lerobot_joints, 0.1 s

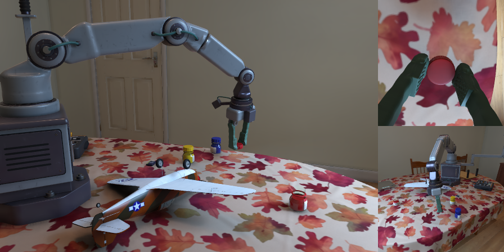R joints 2 77 48 12 53 63, 571 12 824, 5 16 -99, 95 30 10, 30. Camera 42 -768 1115, 40 88 -25, 91 -42 0
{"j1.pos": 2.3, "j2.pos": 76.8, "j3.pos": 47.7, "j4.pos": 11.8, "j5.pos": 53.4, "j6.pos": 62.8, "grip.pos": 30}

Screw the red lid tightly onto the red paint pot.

{"j1.pos": 4.5, "j2.pos": 72.3, "j3.pos": 52.0, "j4.pos": 10.0, "j5.pos": 53.9, "j6.pos": 35.9, "grip.pos": 0}
